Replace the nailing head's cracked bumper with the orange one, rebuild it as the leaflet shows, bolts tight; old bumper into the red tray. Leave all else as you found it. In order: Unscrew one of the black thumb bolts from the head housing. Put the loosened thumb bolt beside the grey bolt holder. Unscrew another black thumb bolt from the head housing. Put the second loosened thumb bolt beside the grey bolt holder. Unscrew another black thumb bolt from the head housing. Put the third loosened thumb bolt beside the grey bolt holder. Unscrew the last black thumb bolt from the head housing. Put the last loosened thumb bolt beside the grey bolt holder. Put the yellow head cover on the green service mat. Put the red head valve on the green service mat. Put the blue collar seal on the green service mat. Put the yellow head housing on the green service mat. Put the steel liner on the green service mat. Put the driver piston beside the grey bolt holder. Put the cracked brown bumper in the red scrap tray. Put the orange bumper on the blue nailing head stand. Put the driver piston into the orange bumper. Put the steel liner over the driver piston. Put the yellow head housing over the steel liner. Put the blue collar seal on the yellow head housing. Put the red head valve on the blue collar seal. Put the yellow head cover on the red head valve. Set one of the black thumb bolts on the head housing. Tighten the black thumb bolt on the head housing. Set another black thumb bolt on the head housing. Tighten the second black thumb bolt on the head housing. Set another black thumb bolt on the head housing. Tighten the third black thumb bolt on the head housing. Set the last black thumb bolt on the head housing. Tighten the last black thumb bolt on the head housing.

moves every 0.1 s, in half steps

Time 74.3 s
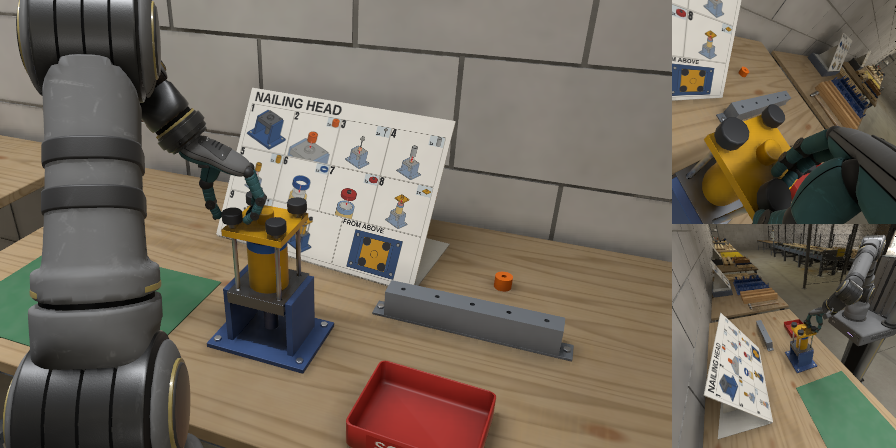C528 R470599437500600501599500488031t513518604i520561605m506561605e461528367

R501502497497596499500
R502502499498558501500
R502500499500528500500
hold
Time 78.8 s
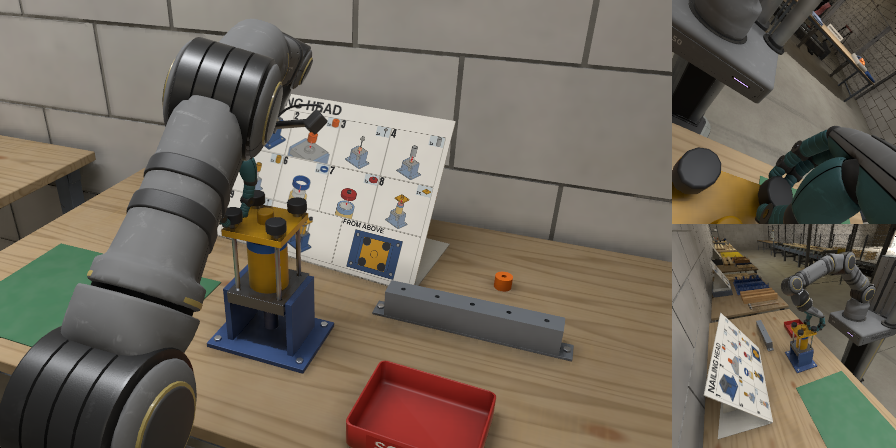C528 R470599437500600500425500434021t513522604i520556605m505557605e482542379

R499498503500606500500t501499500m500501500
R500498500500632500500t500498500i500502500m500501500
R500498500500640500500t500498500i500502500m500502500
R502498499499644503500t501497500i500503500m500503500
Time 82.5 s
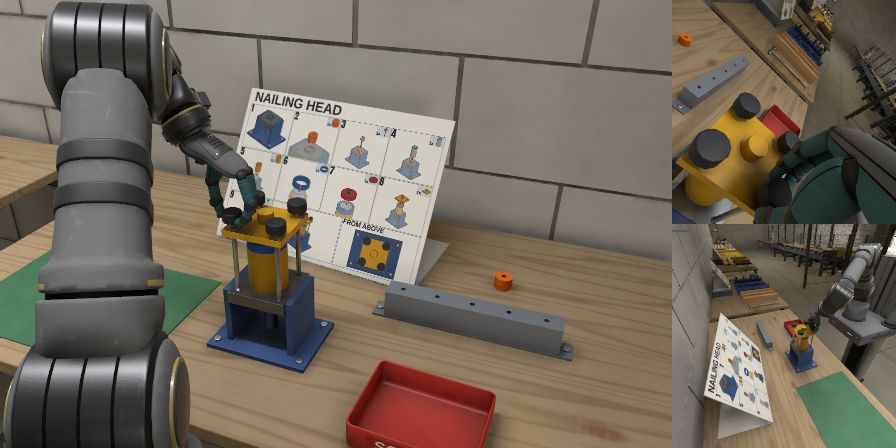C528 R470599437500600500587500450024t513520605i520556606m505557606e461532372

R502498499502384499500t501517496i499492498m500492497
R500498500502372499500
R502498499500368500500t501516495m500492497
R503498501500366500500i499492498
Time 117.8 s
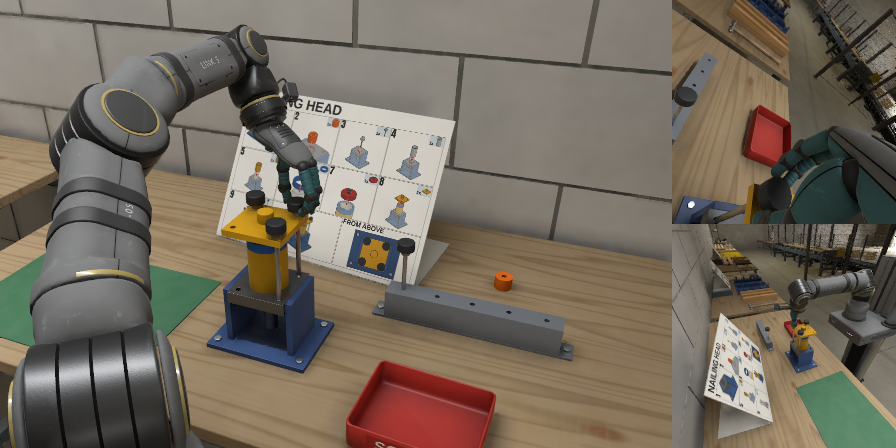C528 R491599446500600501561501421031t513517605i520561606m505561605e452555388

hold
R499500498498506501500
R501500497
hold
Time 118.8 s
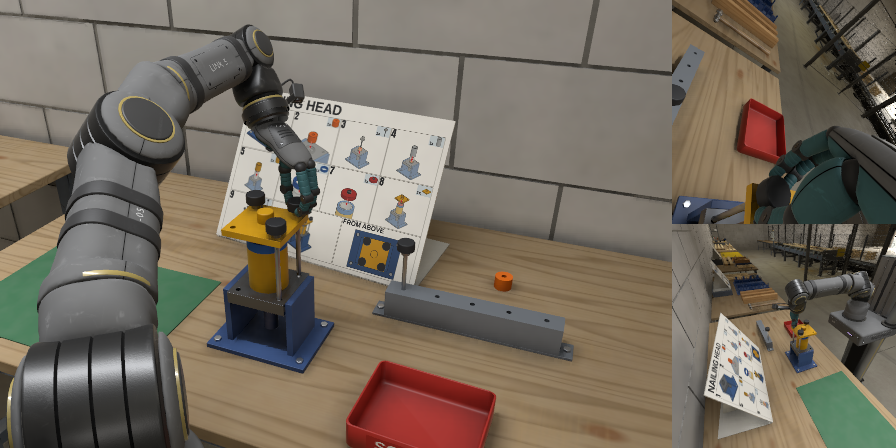C528 R491599446500600500558500418024t513520605i520557606m505557605e455557390

R502500499500462500500t500499500m500495500
R500498500500436500500t500506499i500496499m500498499
R501498502500404500500t501512497i499493498m500496498
R501498502500378500500t501518495i499491497m500494497e423416411
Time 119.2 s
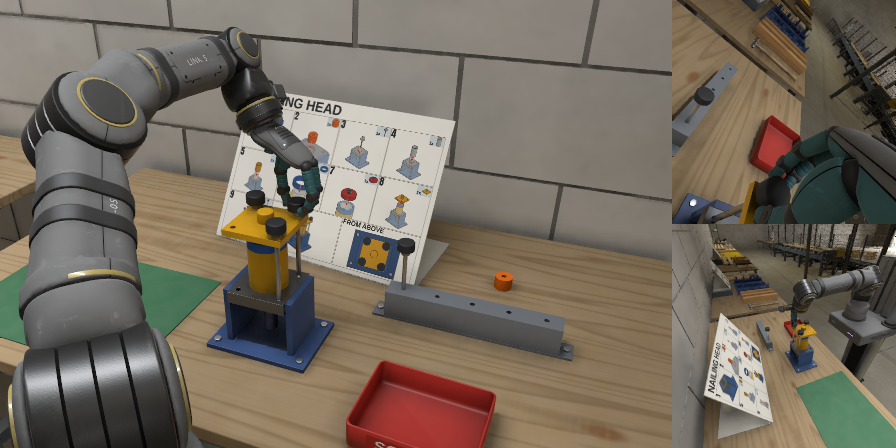C528 R491599446500600500581500441022t513521605i520556606m505556605e446550384

R503498501500360500500i499491497m500493497
R502498499502352499500
R502498499502352499500
R502500499500354500500
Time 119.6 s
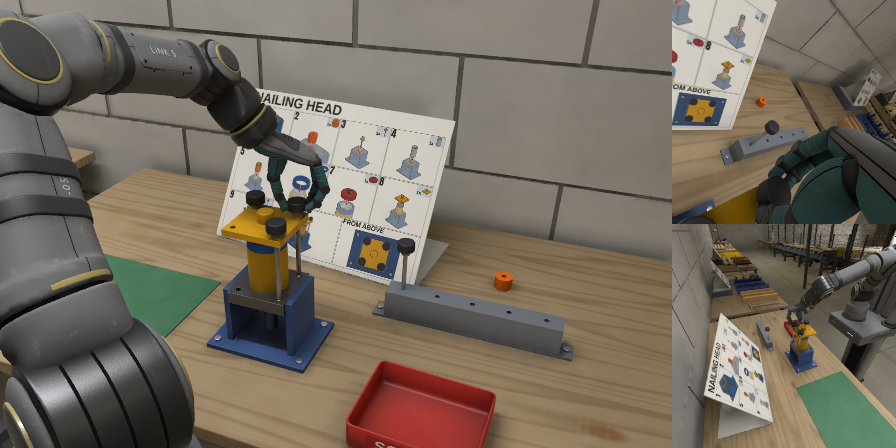C528 R491599446500600500598501522020t512522604i521555605m505555605e441533366

R500500500500362500500
R500502500501368502500
R500500500501380502500
R500498500503392501500
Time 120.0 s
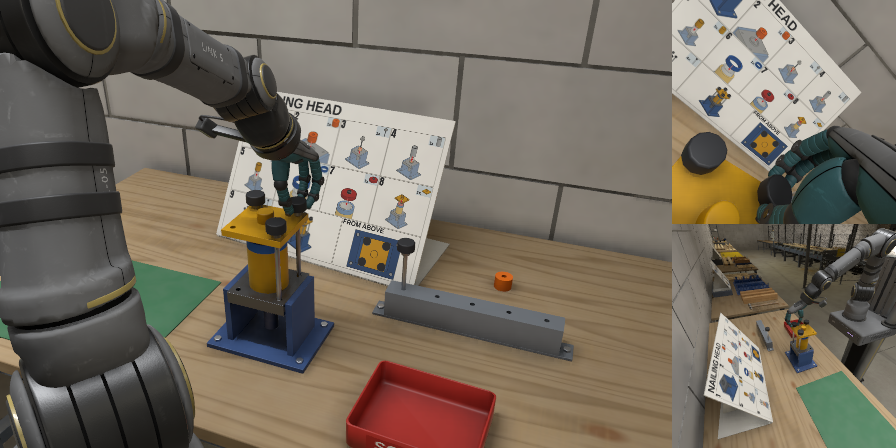C528 R491600446499600499559501580020t513523604i521556605m505556605e459522354

R500498500502402499500
R500498500501402502500
R500498500501394502500
R500498500500384504500
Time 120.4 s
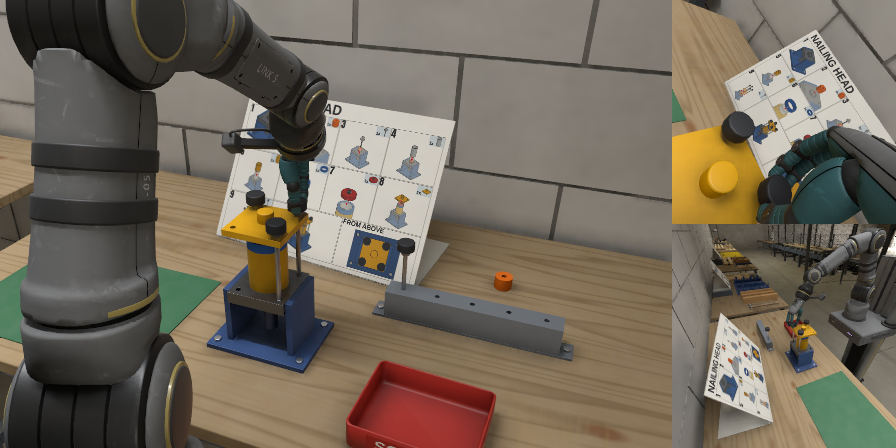C528 R491599446501600499495501600020t512523604i521556605m505556605e470521353

R498498501502372503500
R499498503500362504500t503514496i498490498m500492497
R498498501500356504500
R500498500499354503500e556584597
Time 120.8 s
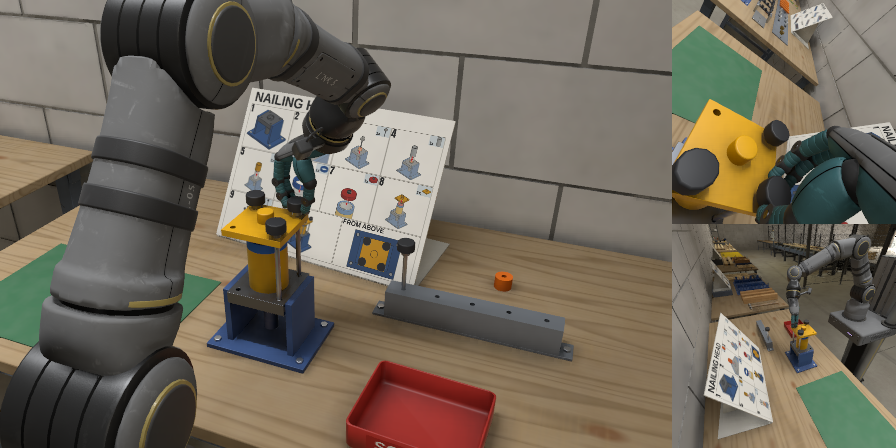C528 R491599446501600500425501566020t513522604i520555605m505555605e480528365

R500498500499354503500
R501498497499356503500
R501498497499374503500
R501500497500398500500
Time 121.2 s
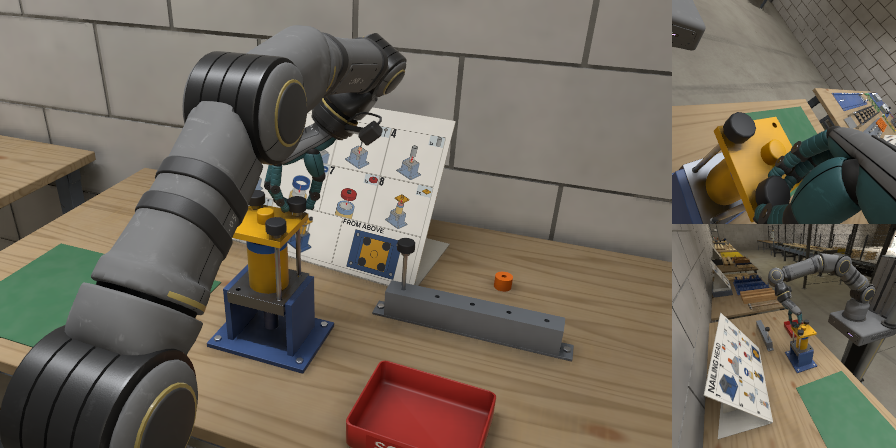C528 R491599446500600500401500487020t514522604i520555606m505555605e487546381

R501500497500436500500
Rt500514496i498493497m500496498
Rt500516495i498492497m500495498
Rt500511497i499494498m500497499
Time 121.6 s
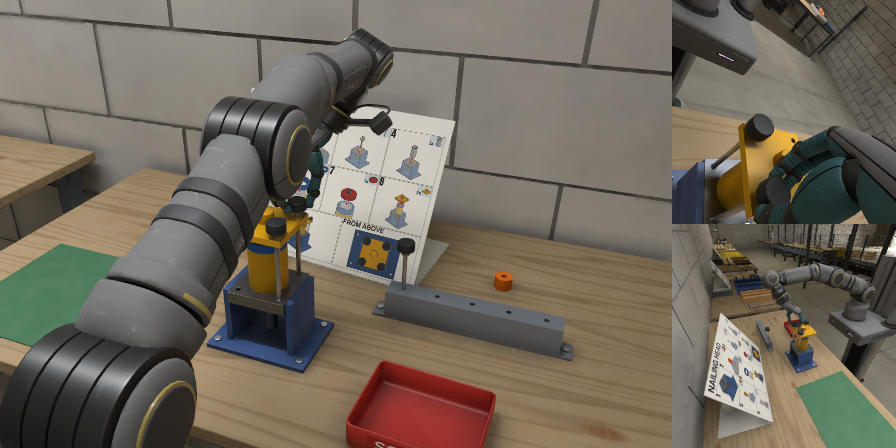C528 R491599446500600500408500460021t513522604i520555605m505555605e487556386

hold
R501498497500502500500t501509498i499495499
R502498499500512500500t500503500i499498500m500499500
R502498499500532500500t500499500i500501500m500501500
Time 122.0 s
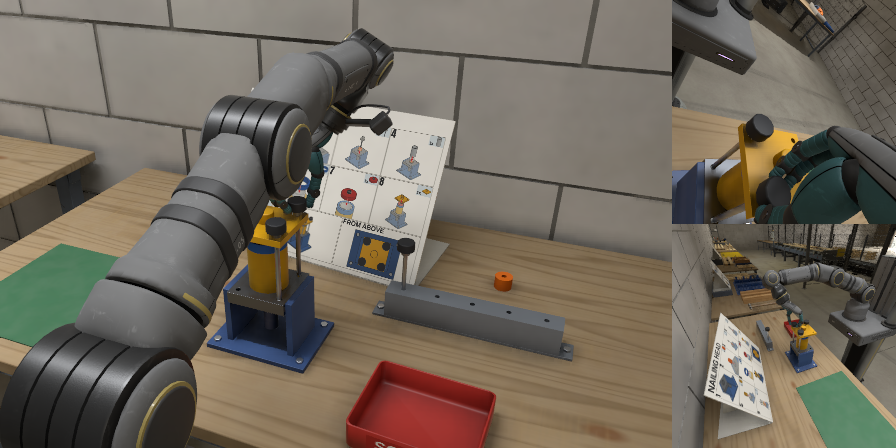C528 R491599446500600500408500462022t513521604i520556605m505555605e487555386

R502498499500568500500i500501500
R502498499500604500500t501499500i500502500m500502500e485392431
R502498499500628500500t501498500i500502500m500502500
R502498499500638500500t501497500i500503500m500503500
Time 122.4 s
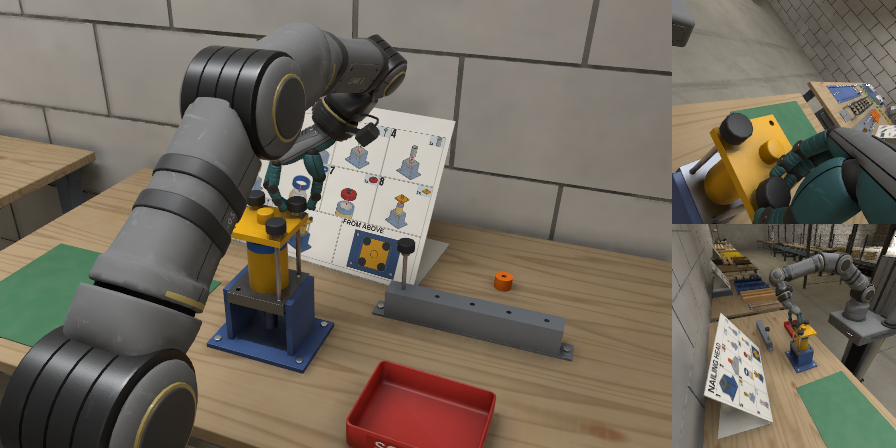C528 R491599446500600499401500512026t513519605i520558605m505557605e485540376

R501498497502640499500
R501498497502640499500t500499500m500502500
R501498497502640499500i500501500m500502500
R502498499500636500500t499500500
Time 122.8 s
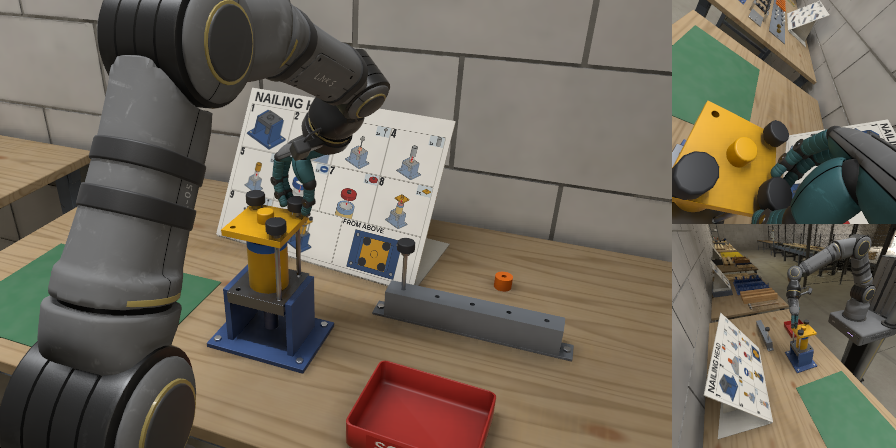C528 R491599446500600499443501582030t513517605i520560605m505560605e477525361

R502498499500624500500
R503498501502610499500
R501498502502600499500
R499498503502594499500
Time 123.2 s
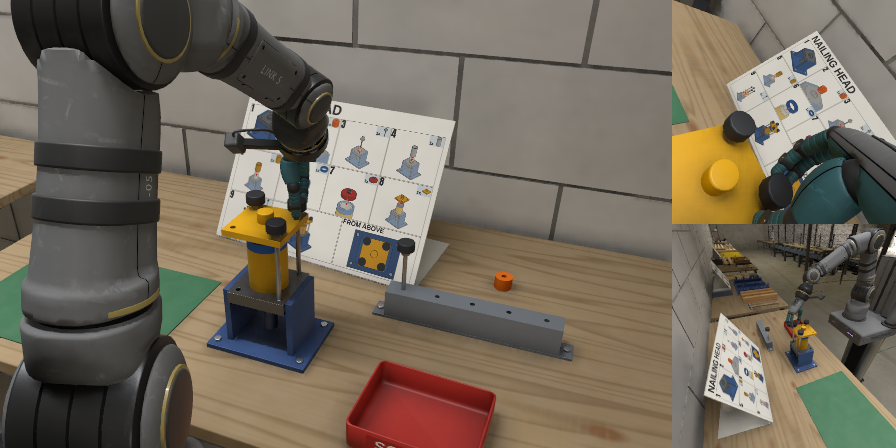C528 R491600446499600499509501600031t513517605i520561606m505561605e468521352

R498498504502592499500
R500498504501596497500e423514520
R502496503500610496500
R502494503500624496500
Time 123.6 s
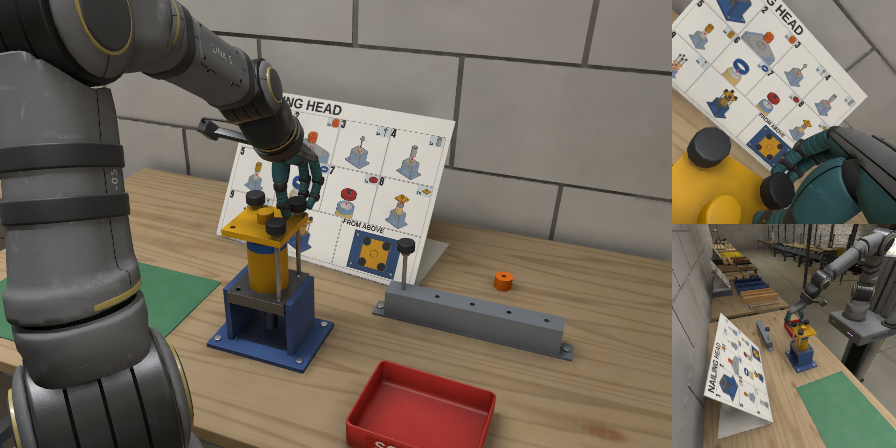C528 R491600446498600499562502578031t513517605i520561606m505561605e457522355

R502492503501636494500
R502494503500640496500
R499496503500640496500
R499498503498638497500
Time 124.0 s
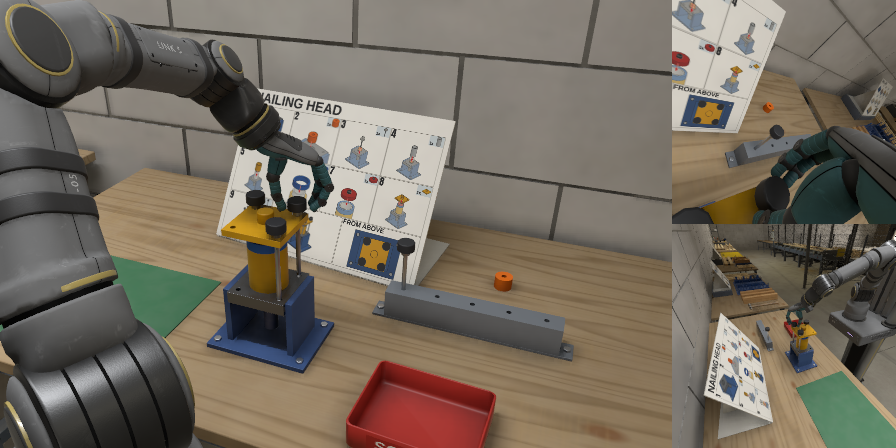C528 R491599446499600501600501508031t513517605i520561606m505561605e443534368

R498500501498638497500
R500502500497634499500
R499502498498618501500
R499502498497594502500
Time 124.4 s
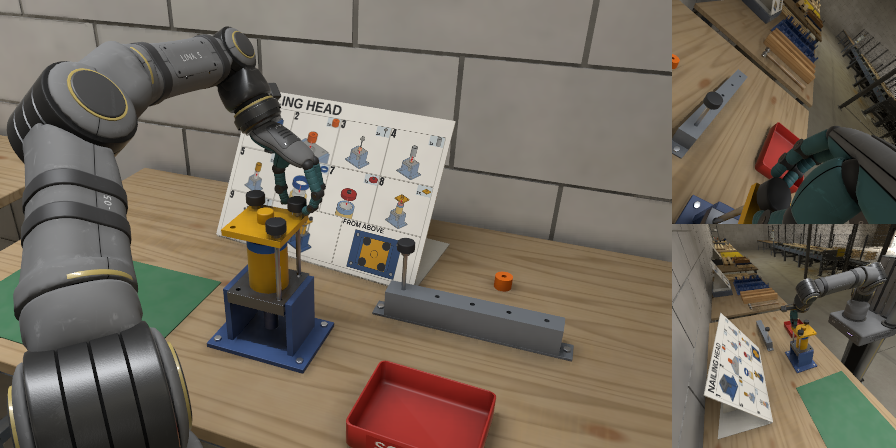C528 R491599446500600501576501435031t513517605i520561606m505561605e448551385

R499502498497558502500
R501500497
R501500497498508501500
hold
